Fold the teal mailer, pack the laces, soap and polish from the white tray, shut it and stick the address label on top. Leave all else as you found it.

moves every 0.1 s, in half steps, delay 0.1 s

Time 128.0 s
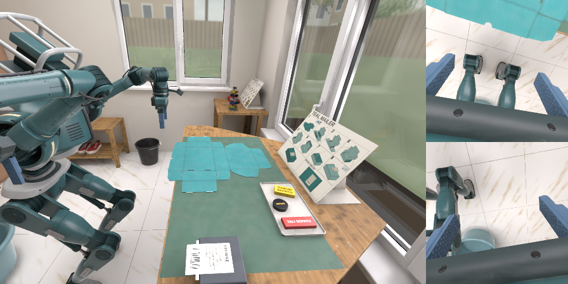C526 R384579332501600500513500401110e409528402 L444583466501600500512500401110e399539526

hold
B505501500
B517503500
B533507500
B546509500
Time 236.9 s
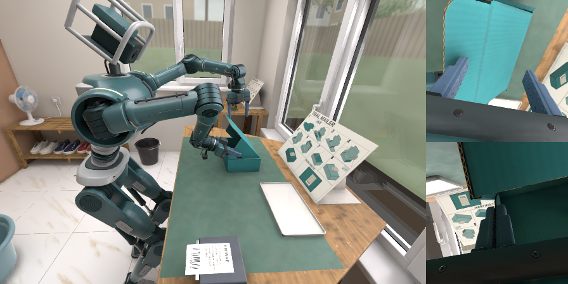C526 R536612448591540510490499599002e496536392 L534580485513599502599487511076e471522532

L476548500501500492500
L484552500502500493500
L494552502502500493497
L504548502501502492500
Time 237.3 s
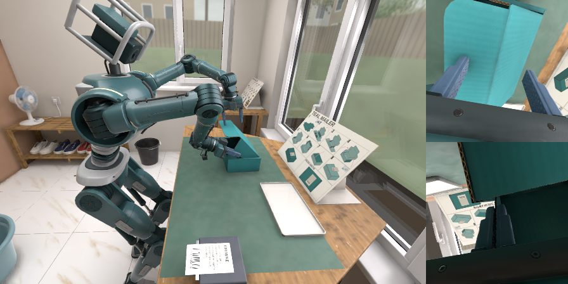C526 R536613449591540511489499599002e496536393 L529590485520598502597480511072e468523538

L513542502502502490490
L515538502502500490500
L520530504501500492486
L520524504501500492500
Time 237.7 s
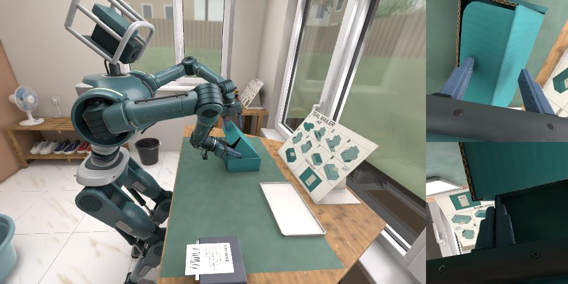C526 R536613448591541510489499599002e496536392 L531596485526596502596474510054e469526539

L520514504502500487481
R497500503 L515506502503500479500
L508504501501500480500
hold
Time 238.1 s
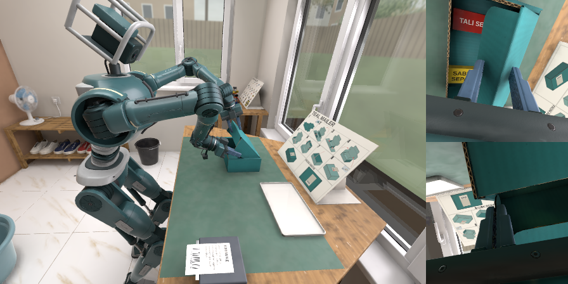C526 R536613448591541509491499600002e496536393 L534598485537593503592463509035e469526540

L501504502500498497500
hold
L503502500502500499490
L503502500500500500490
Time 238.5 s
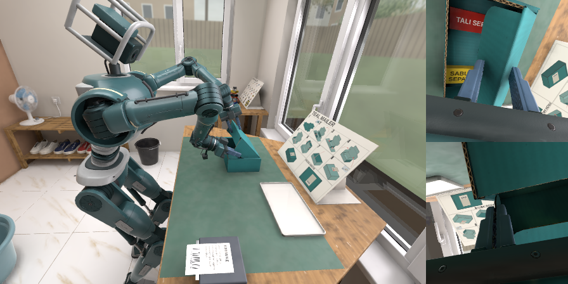C526 R536613448591541509491499600002e496536393 L534598486539592504592461509034e468525540

L503502500500500500490
L500506500501500502495
L500506500
hold
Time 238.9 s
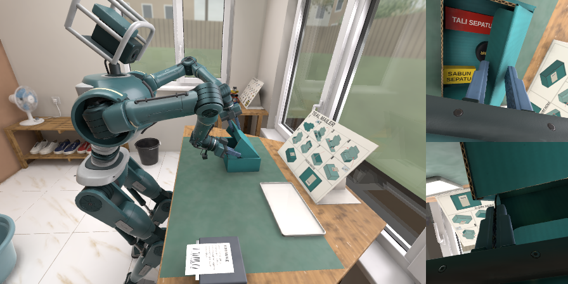C526 R536613448591541509490499599002e496536393 L534597486539592504591461509024e468525540

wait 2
R501500502502498499518
hold
R500500500
hold
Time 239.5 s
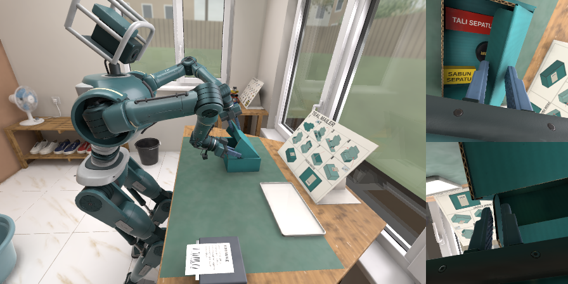C526 R536613449591540510489499599020e496536393 L534597486539592504591461509024e468525540

hold
hold
R490496498
R470488497
R458480494 L497510500500500497500
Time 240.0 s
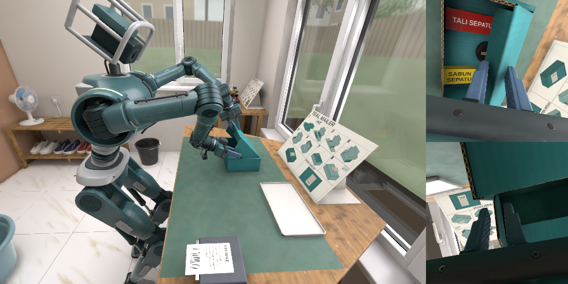C526 R534612448591540511489499599020e496535392 L534597486539592504591461509024e468525540

R454478490e496480501 L492518499501500486500
R465480472500502500510 L486526499502500477500
R481484448 L483532499503500473500
R496486426498504504528 L484536500503498470500
